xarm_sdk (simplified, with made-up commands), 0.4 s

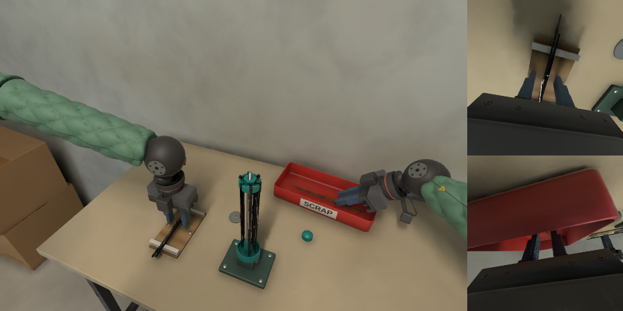R 900 -60 770, -4 73 -68, -100 -6 0, 22. L 589 267 768, 0 0 -100, 22 -98 0, 36. Camera 295 -122 1322, 65 46 -60, 57 -82 -2
right.set_servo_cartesian([900.3, -60.4, 769.8, 179.9, 47.2, -86.8])
right.set_gripper_position(172)
left.set_servo_cartesian([589.2, 267.2, 767.9, -179.9, 0.1, 12.8])
left.set_gripper_position(281)

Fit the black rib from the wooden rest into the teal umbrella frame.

right.set_servo_cartesian([900.4, -60.2, 769.7, 180.0, 47.2, -86.8])
left.set_servo_cartesian([589.0, 267.6, 767.8, -179.9, 0.1, 12.8])
left.set_gripper_position(3)
